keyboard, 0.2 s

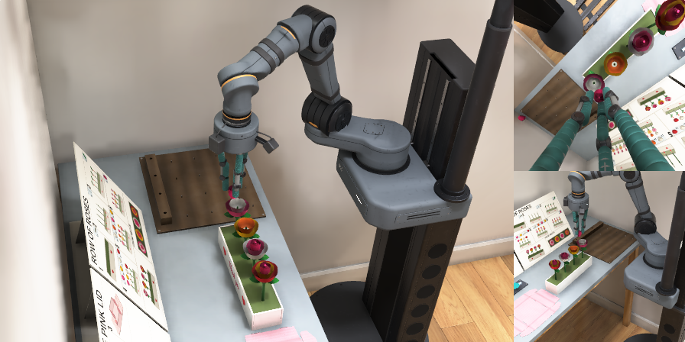R -5 1111 1299, -1 100 1, 29 2 -96, 22. Base. Camera 1332, 3 63 77, 100 -5 0

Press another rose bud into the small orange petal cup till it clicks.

> d18 f1 s38 x6
